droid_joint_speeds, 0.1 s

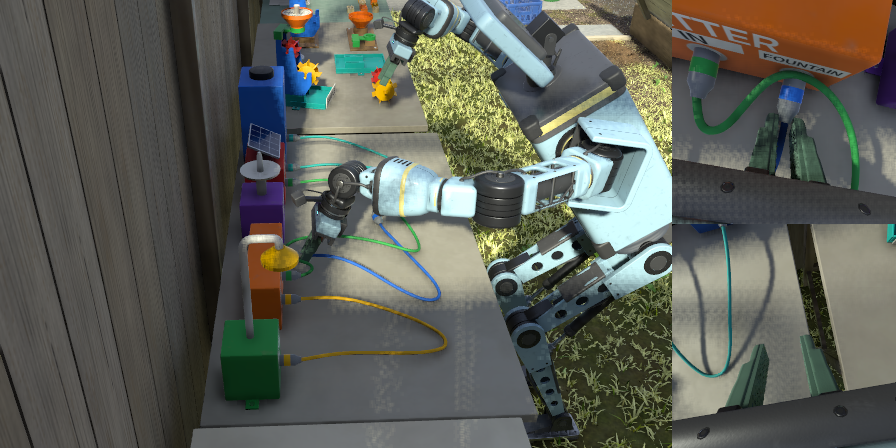R joints 152 71 -90 120 91 -91 49, 490 -343 993, 44 1 -90, 0 -100 -1, 32. L joints 134 41 -103 70 86 -63 32, 725 325 853, 45 -1 -89, 0 -100 1, 13. Torso joints 279. Base. Camera 723 1689 1802, -4 -84 -54, -100 5 0

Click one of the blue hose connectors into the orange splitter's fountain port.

[0.01, 0.05, 0.01, 0.08, 0.00, -0.01, 0.02, 0.71, 0.19, 0.22, -0.22, 0.46, 0.03, -0.03, 0.24, 1.00, 0.009, 0.005, 0.000, -0.01]
